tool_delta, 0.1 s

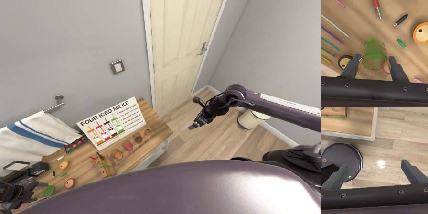R 213 579 305, -19 97 17, 64 0 77, 110. L -683 774 -42, 0 100 0, 30 0 96, 57. Base. Camera 885, 0 82 58, 100 0 0

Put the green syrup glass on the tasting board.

R500500500500500500500 L486539473500500505492 B500500500
